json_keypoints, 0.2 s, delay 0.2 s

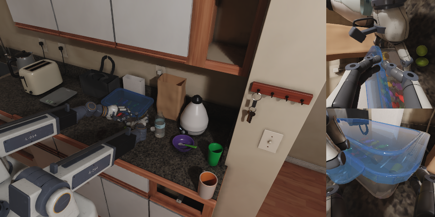R 773 -40 31, 74 58 -33, 64 -76 11, 118, tips 0 -71 144, 12 67 146, -12 61 148. L 714 -25 98, 73 -51 -46, -38 27 -89, 0, tips 0 9 145, 12 -6 146, -12 -7 146. Camera -141 -659 901, 73 35 -58, 44 -90 2
{"right": {"points": [684.2, -109.7, 70.7, 729.3, 12.3, 23.4, 817.6, -92.5, 38.0], "thumb": [0.0, -71.1, 144.0], "index": [11.5, 66.7, 145.7], "middle": [-11.5, 60.9, 147.6]}, "left": {"points": [626.3, 35.9, 153.8, 709.8, -22.5, 89.5, 717.3, -27.8, 107.3], "thumb": [0.0, 9.3, 145.1], "index": [11.5, -6.1, 145.7], "middle": [-11.5, -7.4, 145.8]}}

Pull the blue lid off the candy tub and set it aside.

{"right": {"points": [688.3, -105.1, 67.4, 740.4, 10.2, 20.6, 817.4, -84.8, 34.2], "thumb": [0.0, -60.3, 147.3], "index": [11.5, 59.6, 147.6], "middle": [-11.5, 60.4, 147.0]}, "left": {"points": [626.5, 35.2, 170.1, 708.6, -24.6, 105.5, 716.3, -29.9, 123.2], "thumb": [0.0, -21.0, 125.4], "index": [11.5, 16.9, 132.6], "middle": [-11.5, 15.0, 133.2]}}
